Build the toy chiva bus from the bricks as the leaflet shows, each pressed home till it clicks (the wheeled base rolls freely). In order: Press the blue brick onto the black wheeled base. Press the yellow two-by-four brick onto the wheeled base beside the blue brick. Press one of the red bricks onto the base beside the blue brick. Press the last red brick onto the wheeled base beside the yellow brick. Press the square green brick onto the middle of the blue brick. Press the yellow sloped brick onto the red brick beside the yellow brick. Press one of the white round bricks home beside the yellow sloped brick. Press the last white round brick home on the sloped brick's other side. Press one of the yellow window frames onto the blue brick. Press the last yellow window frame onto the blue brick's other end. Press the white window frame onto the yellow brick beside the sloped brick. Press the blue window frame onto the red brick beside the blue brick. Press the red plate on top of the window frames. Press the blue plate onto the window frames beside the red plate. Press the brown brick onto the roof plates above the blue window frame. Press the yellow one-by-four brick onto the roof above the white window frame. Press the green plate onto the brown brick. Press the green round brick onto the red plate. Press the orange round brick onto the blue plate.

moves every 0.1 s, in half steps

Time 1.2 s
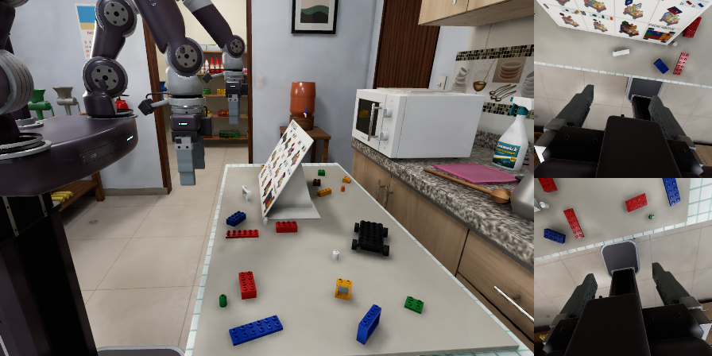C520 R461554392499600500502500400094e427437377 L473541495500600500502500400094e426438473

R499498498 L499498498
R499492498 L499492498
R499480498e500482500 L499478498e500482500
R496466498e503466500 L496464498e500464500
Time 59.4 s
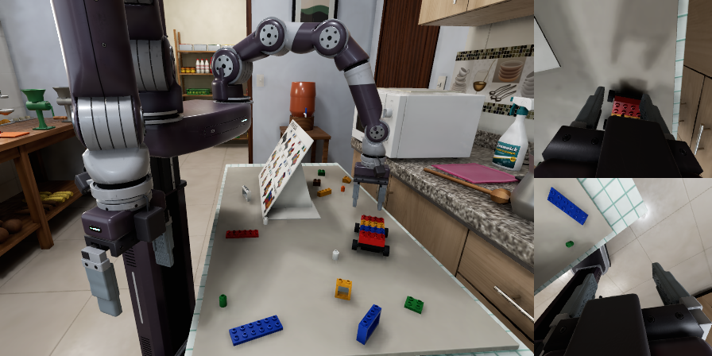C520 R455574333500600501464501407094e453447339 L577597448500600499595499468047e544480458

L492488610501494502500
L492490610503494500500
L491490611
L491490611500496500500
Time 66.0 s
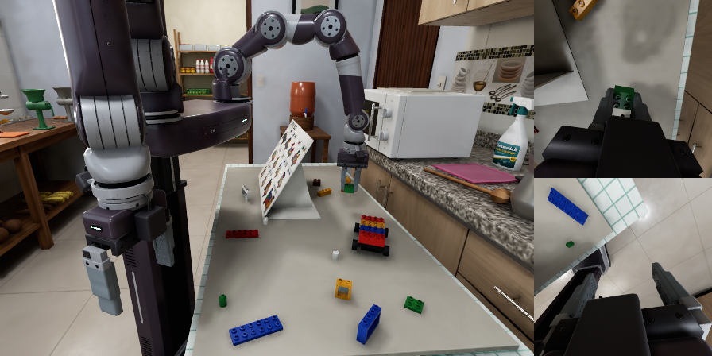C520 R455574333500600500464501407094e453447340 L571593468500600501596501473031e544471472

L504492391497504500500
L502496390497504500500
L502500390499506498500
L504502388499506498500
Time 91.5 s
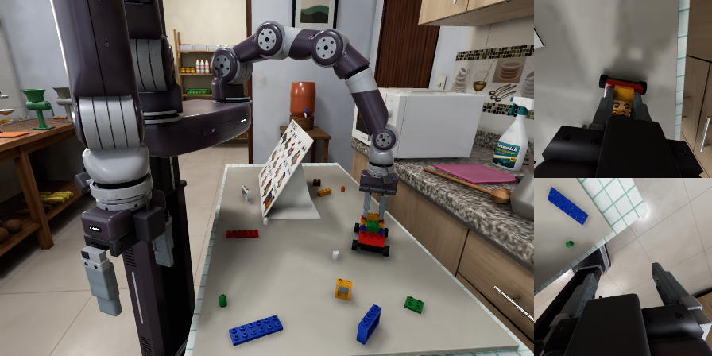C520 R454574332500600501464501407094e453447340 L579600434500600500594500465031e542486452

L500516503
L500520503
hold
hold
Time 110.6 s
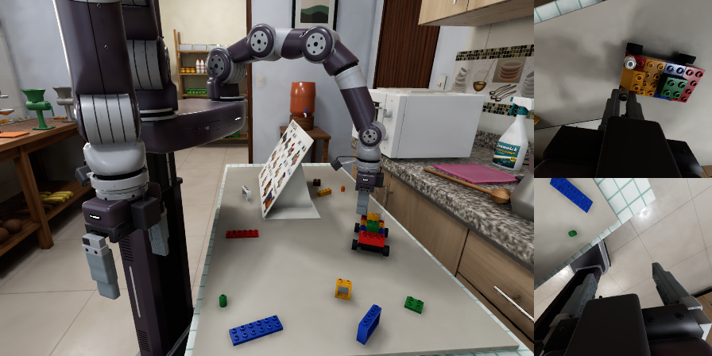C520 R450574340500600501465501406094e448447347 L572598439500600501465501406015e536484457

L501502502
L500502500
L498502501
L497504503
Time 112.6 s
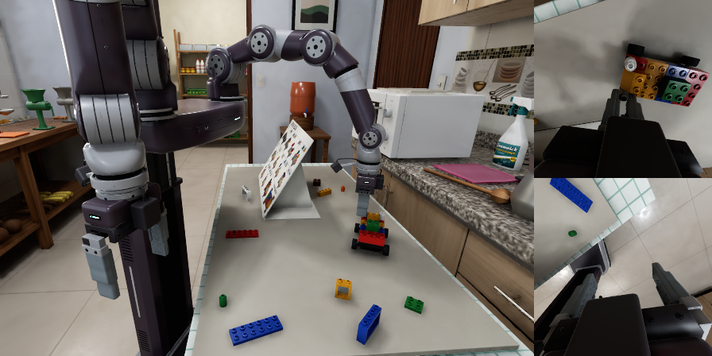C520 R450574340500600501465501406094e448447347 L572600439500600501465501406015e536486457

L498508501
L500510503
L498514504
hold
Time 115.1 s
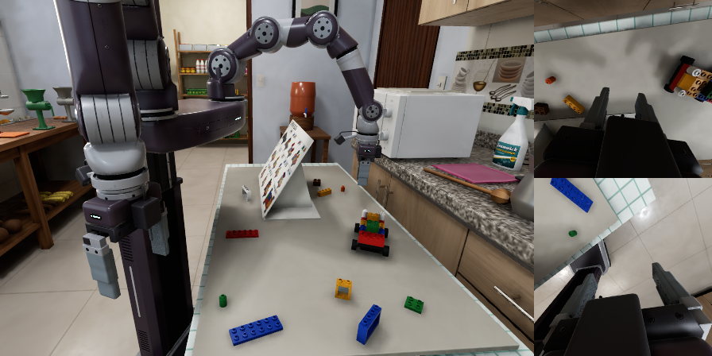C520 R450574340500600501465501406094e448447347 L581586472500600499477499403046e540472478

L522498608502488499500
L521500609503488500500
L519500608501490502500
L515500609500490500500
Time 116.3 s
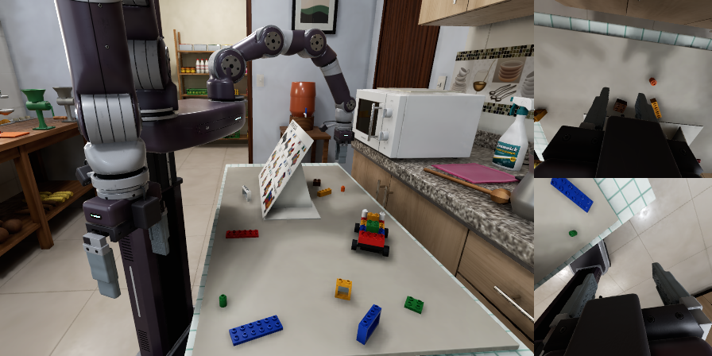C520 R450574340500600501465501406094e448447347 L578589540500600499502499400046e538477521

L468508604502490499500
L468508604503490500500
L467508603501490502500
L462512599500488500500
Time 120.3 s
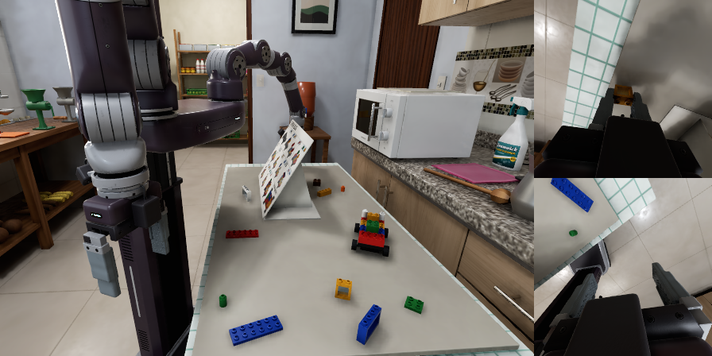C520 R450574340500600500465500406094e448447347 L539602594500600500525500403031e513492557

R499500498 L580480455500510500500
L590490438500510500500
L582490426500510500500
L563486414500510500500
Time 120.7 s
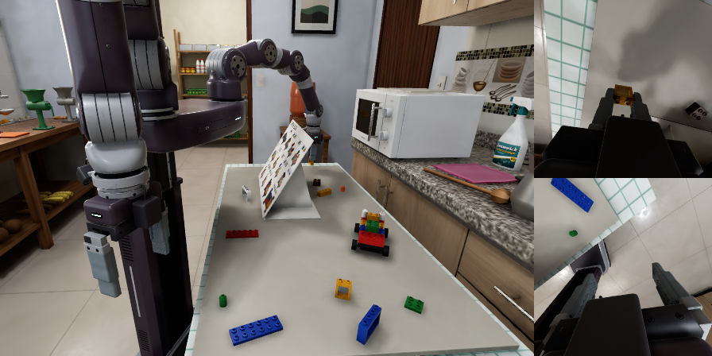C520 R451574340500600500465500406094e448447347 L558600581499600501517501402031e523491549

L540484399499508498500
L522484391499508498500
L512484389499512498500
L508484387497512500500
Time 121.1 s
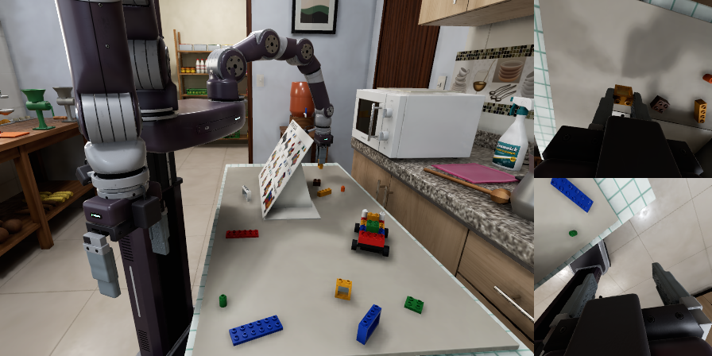C520 R450574340500600500465500406094e448447347 L563597561500600501511501401031e530483537

L507484388498512501500
L505486390498510501500
L504486388497510500500
L502486387497510500500
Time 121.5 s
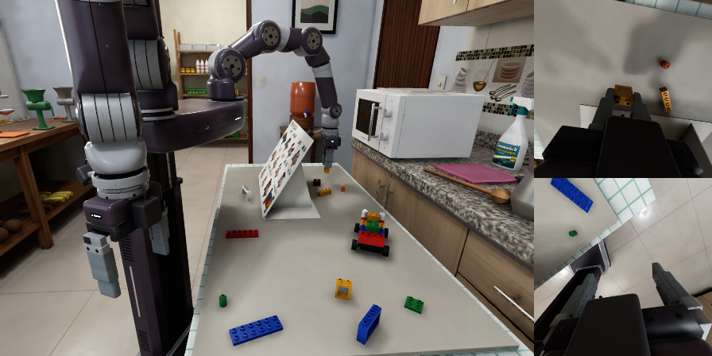C520 R451574340500600500465500406094e448447347 L565594534500600500503500400031e535475523

L504486388499512498500
L504486388499512498500
L504486388498510501500
L502486390498510501500
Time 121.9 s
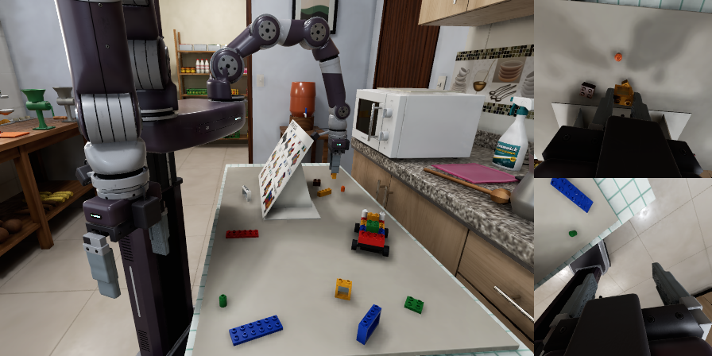C520 R450574340500600500465500406094e448447347 L567591510500600501494501400031e538471507

L505484390497510500500
L504486388497510500500
L504486388497512500500
L505486390497512500500
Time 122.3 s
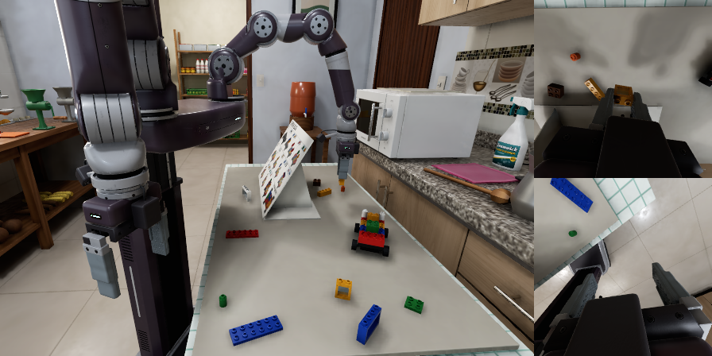C520 R450574340500600500465501406094e448447347 L569588486500600500486500401031e538468490

L507484388500510500500
L504486388500510500500
L502488390497510500500
L499490389497510500500
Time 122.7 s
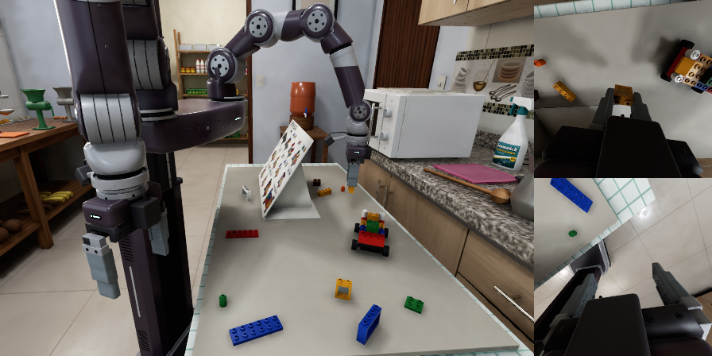C520 R450574340500600501465501406094e448447347 L570586462500600501479501402031e536468474

L497492389497512500500
L492496390497512500500
L489498390497512500500
L484502392498510501500
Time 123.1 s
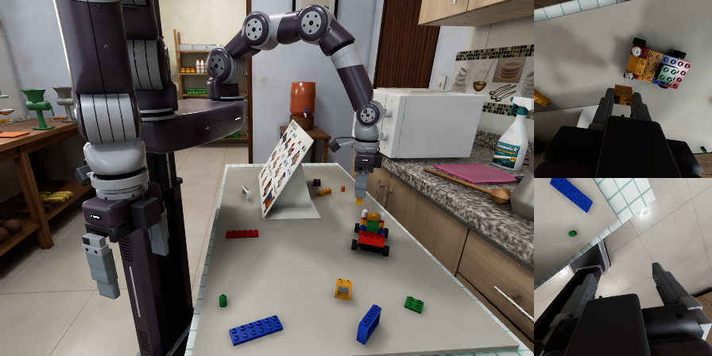C520 R450574340500600501465501406094e448447347 L569585438500600501471501404031e533471460

L482504397498510501500
L482506415497510500500
L486504438497508500500
L492502467
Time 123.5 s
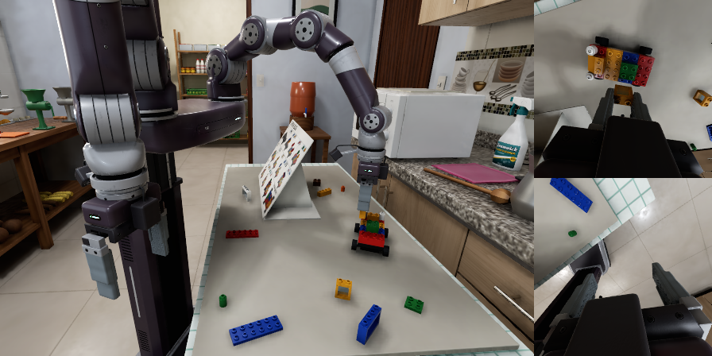C520 R450574340500600501465501406094e448447347 L566586423500600500465500406031e529477449

hold
hold
L498498504
L498500501
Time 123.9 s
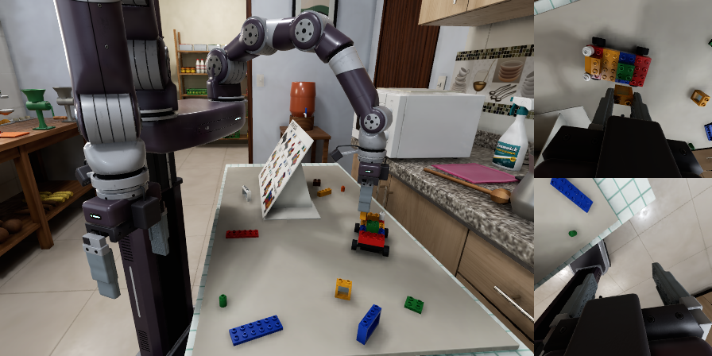C520 R450574340500600501465501406094e448447347 L566586421500600500465500406031e529477448

L501510502
L503522503
L503526503
L503524503
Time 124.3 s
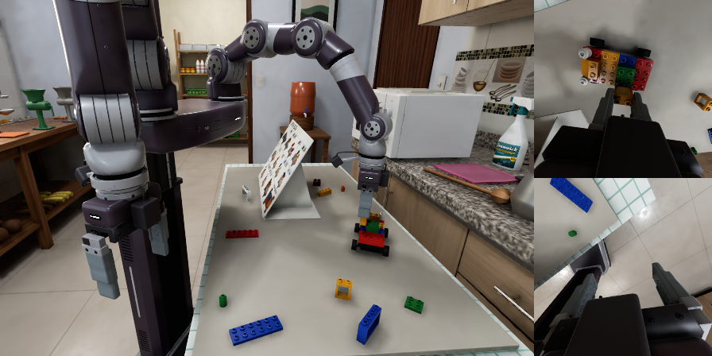C520 R450574340500600501465501406094e448447347 L567591421499600500465500406031e530481448

L501516502
L500510503
hold
L500500503
L498498501500502500500
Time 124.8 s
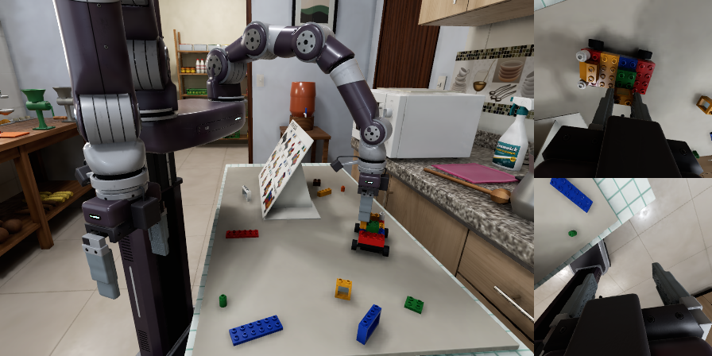C520 R450574340500600501465501406094e448447347 L567593421500600500465500406031e530483448

hold
hold
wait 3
L500498506
hold
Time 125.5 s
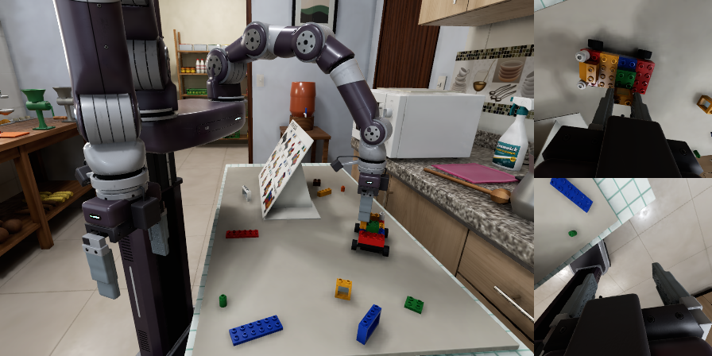C520 R450574340500600501465501406094e448447347 L567593421500600500464500407031e530483448

hold
hold
L498500504
hold
L500502503
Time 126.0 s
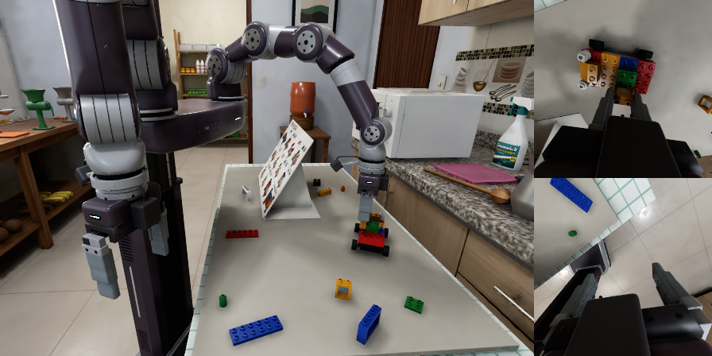C520 R450574340500600501465501406094e448447347 L567594421500600500464500407031e530483448

L500504503
L500504503
L498504501
hold
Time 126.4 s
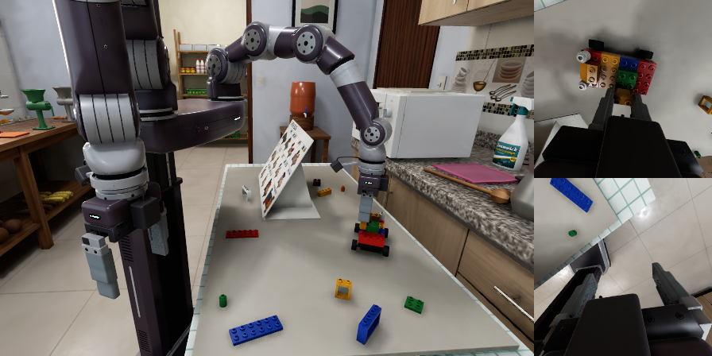C520 R450574340500600501465501406094e448447347 L567594421500600500464500407031e530484448

hold
hold
hold
L498502504
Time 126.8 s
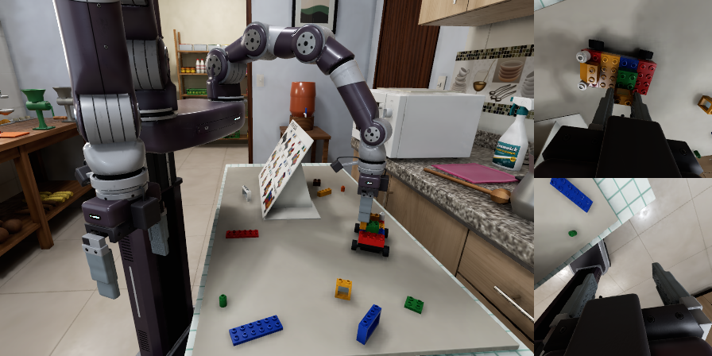C520 R450574340500600501465501406094e448447347 L567594421499600500464499407031e530484448

L498500504
L498496504
L500494503
L498492501
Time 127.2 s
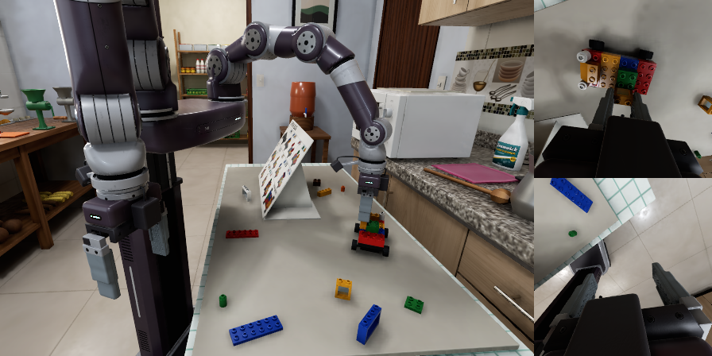C520 R450574340500600501465501406094e448447347 L567594421500600500464500407031e530484448

hold
hold
hold
hold
L500500503
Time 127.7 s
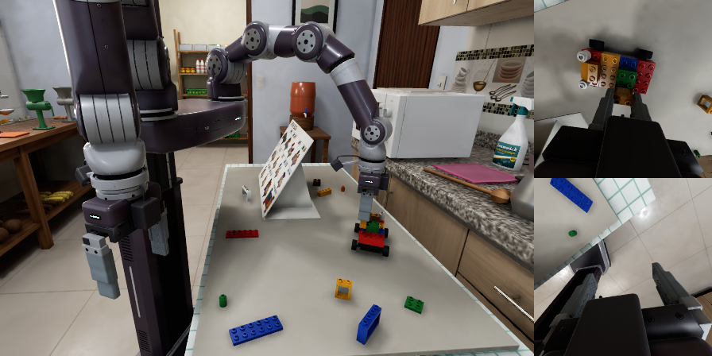C520 R450574340500600501465501406094e448447347 L567593421500600500464500407031e530483448

L498502501
L498504501
L498504501
L498504501
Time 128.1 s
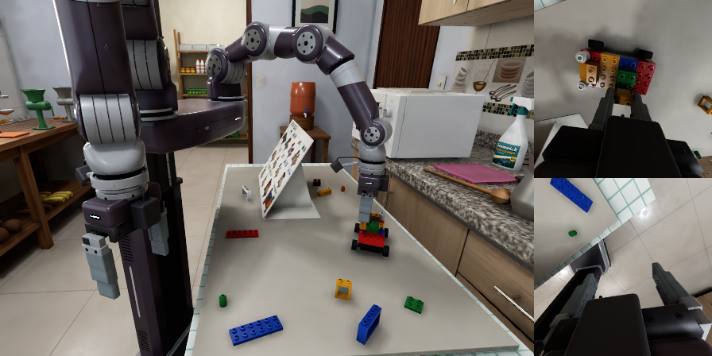C520 R450574340500600501465501406094e448447347 L567594421500600500464500407031e530484448

hold
L498502504
L498502504
hold
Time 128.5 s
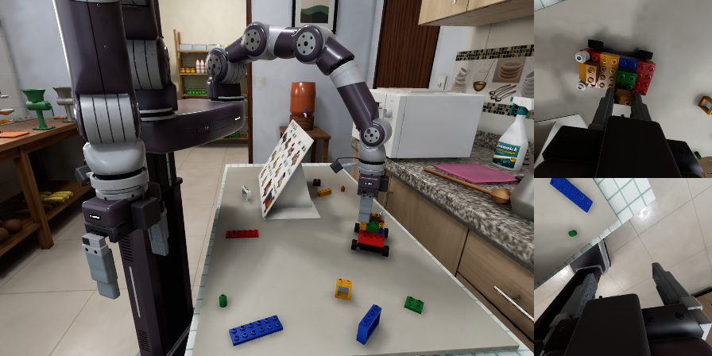C520 R450574340500600501465501406094e448447347 L567594421500600500464500407031e530484448

hold
L497506503
L498508504
L498510504
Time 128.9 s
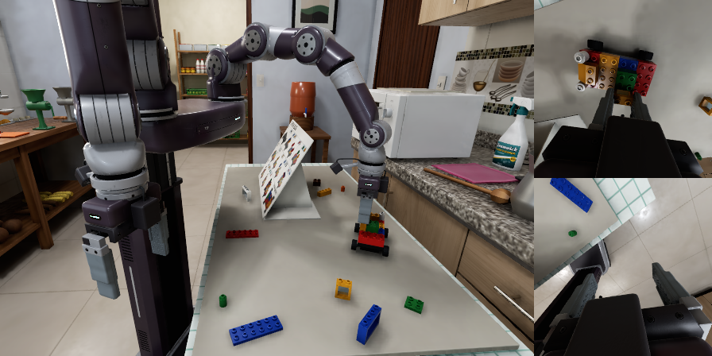C520 R450574340500600501465501406094e448447347 L567595421500600500464500407031e530485448

L498512504
L497514503
L498518504
L498518504
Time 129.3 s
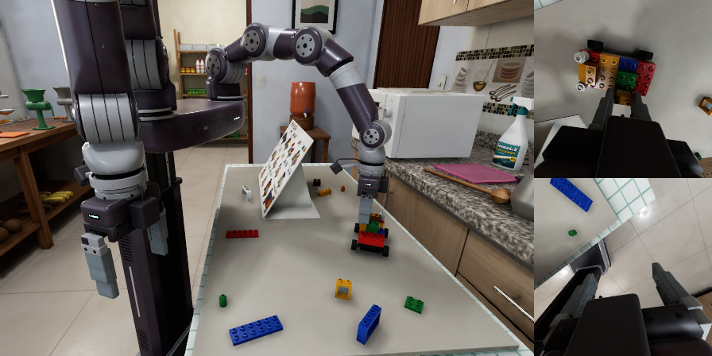C520 R450574340500600501465501406094e448447347 L567595421500600500464500407031e530486448

hold
hold
hold
hold
L498510504
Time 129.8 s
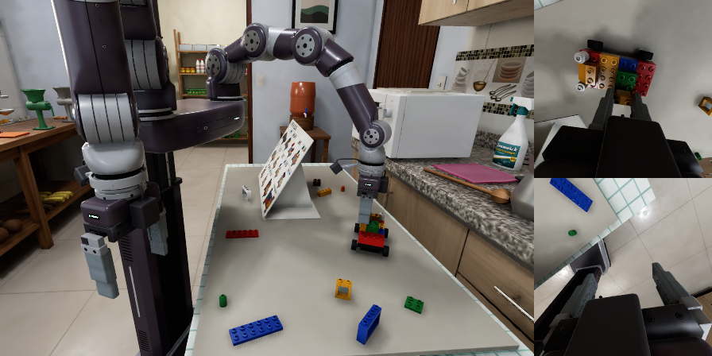C520 R450574340500600501465501406094e448447347 L567595421500600500464500407031e530486448

L498504504
L498500504
L498498504500500500510
L498498504500500500509
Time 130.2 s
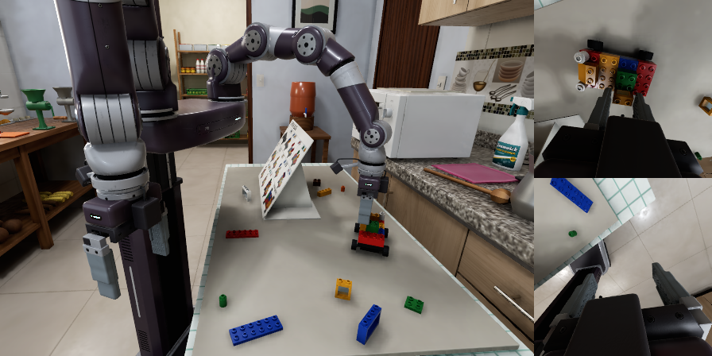C520 R451574340500600501465501406094e448447347 L567595421500600500464500407041e530485448

hold
hold
L498498501
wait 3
R517510501500488500500 L498470504
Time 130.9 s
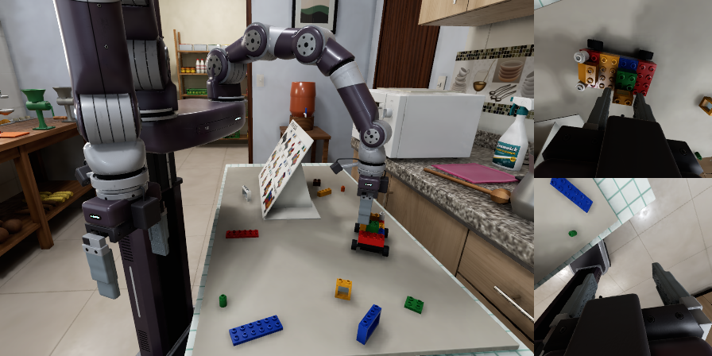C520 R450574340500600501465501406094e448447347 L567595421500600500464500407040e530485448

R537524500500474500460 L495440504
R557536498500462500460 L492416507
R569546501499452498462 L487400509
R577550500499448498500 L484390512
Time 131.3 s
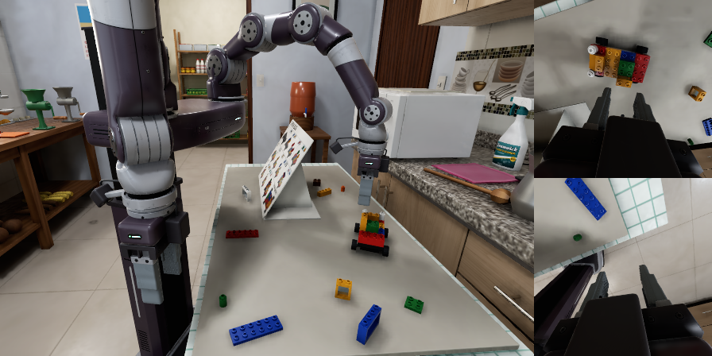C520 R462582339500600501491501400053e458455346 L566579422500600500464500407040e527470450

R577550500499448498500 L482390513
R575550498499448498500 L481388514
R571548499499450498500 L479390513
R558538500499458498500 L481390511
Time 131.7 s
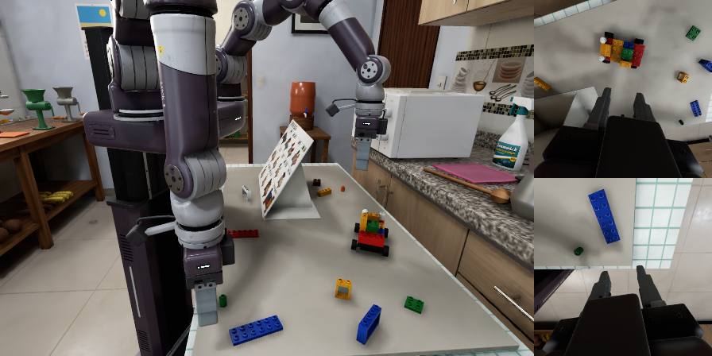C520 R478593338500600501528501404045e473466345 L562556424500600499464500407040e519452455

R543526500499470498500 L482394513
R523512502499484498500 L484412512
L487434509
L492464507
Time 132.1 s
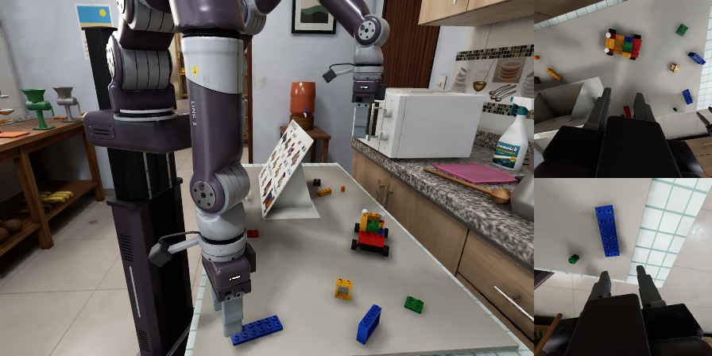C520 R484597338500600500542500409045e478470345 L559537426500600500464500407040e512441460

L498488504
hold
L500498503
hold
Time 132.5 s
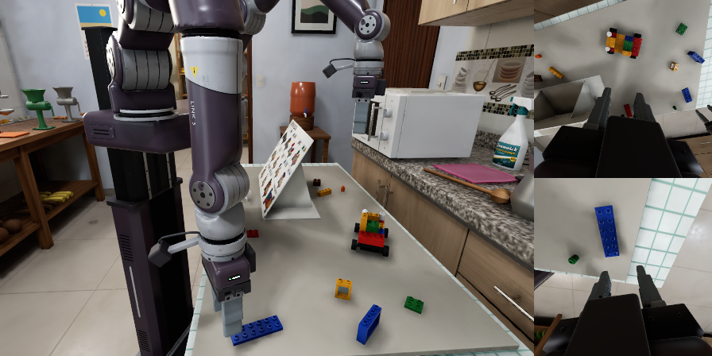C520 R484597338500600500542500409045e478470345 L559536426500600500464500407040e512441461

B499498505
B498495515
B497491526
B496488537
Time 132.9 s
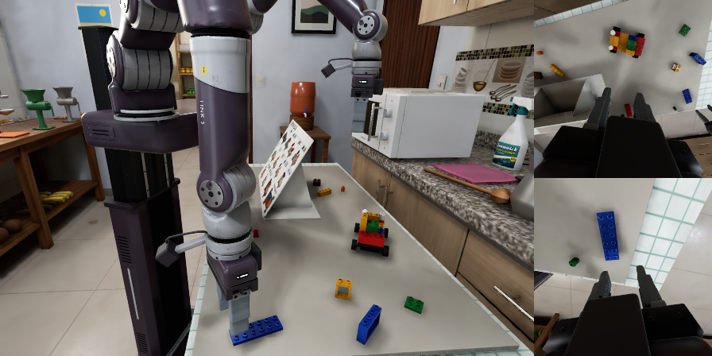C520 R487597339500600500545500411045e481470345 L559536430500600500468500405040e510440462

B495484547
B494482555
B493479562
B492477568
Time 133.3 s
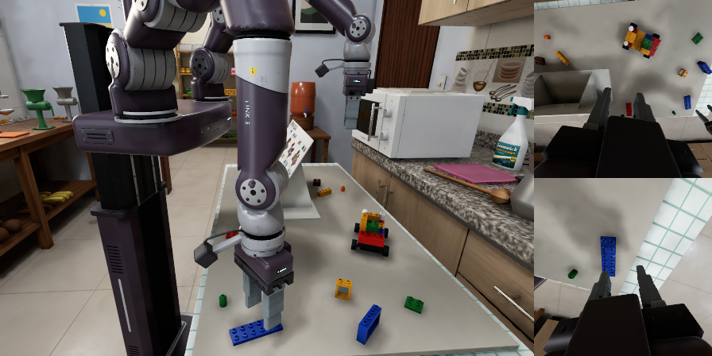C520 R500597342500600500559500419045e493470347 L556536442500600500483500401040e503440467

B492475574
B492474579
B492473580
R498500501 B492473580
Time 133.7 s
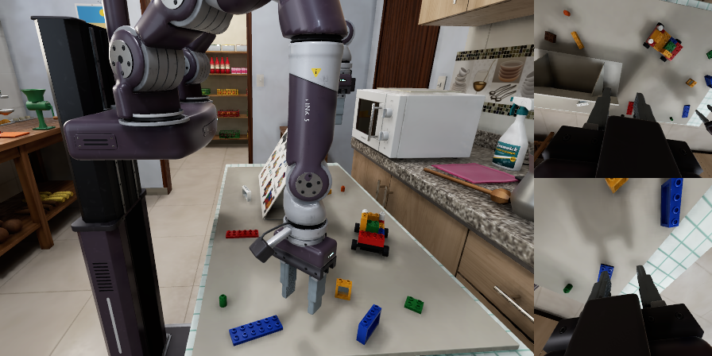C520 R517597349500600500576500435045e509470353 L549536460500600500506500400040e492440472

B492473580
B492474576
B492476572
B492478567
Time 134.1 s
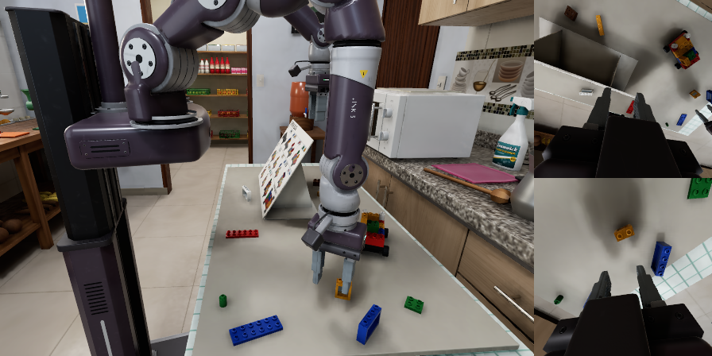C520 R532597360500600500589500454045e524470363 L538536476500600500529500404040e480440474

B493480561
B494482552
B495485543
B496489532
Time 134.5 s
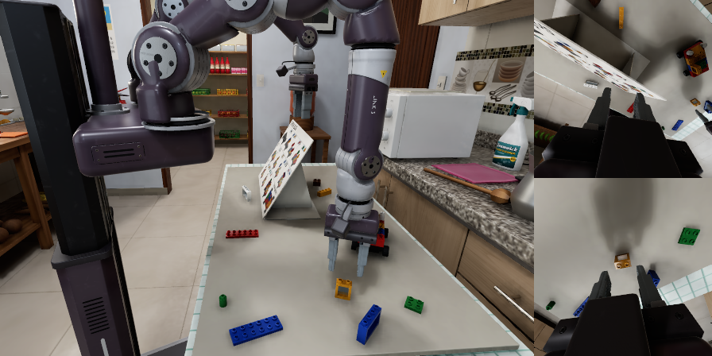C520 R541597370500600500595500469045e532470371 L528536485500600500544500410040e471440474

B498493522
B499497511
hold
hold
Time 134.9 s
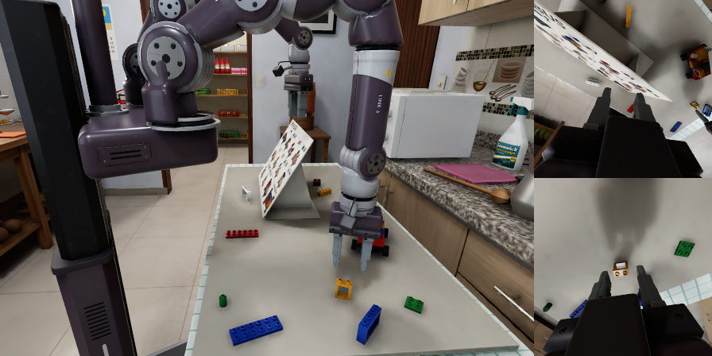C520 R543597373500600500596500473045e534470374 L525536487500600500548500412040e468440474

hold
hold
hold
hold
